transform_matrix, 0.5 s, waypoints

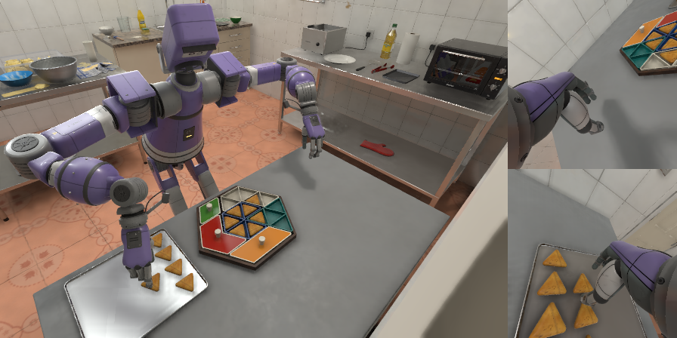R 479 -386 943, 0 0 -100, 88 -47 0, 40, tips 15 9 124, 15 84 126, 6 44 74, -10 40 66. L 439 299 1008, 0 0 -100, -94 35 0, 50, tips 15 -15 125, 24 -79 126, 7 -79 125, -10 -40 66. Base. Camera 949 -449 1602, -58 53 -62, 66 75 2
right matrix: 0.474 0.880 -0.002 0.479 0.880 -0.474 0.000 -0.386 0.000 -0.002 -1.000 0.943; gripper: 0.040; thumb: 0.015 0.009 0.124; index: 0.015 0.084 0.126; middle: 0.006 0.044 0.074; ring: -0.010 0.040 0.066
left matrix: -0.350 -0.937 -0.002 0.439 -0.937 0.350 -0.004 0.299 0.004 0.000 -1.000 1.008; gripper: 0.050; thumb: 0.015 -0.015 0.125; index: 0.024 -0.079 0.126; middle: 0.007 -0.079 0.125; ring: -0.010 -0.040 0.066
base: 0.000 0.000 0.000

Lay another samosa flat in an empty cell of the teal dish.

right matrix: 0.496 0.868 0.001 0.481 0.868 -0.496 0.002 -0.393 0.002 0.000 -1.000 0.938; ring: -0.010 0.040 0.065
left matrix: -0.351 -0.937 -0.002 0.439 -0.937 0.351 -0.003 0.299 0.004 0.001 -1.000 1.008; gripper: 0.049; thumb: 0.015 -0.014 0.125; middle: 0.006 -0.079 0.125
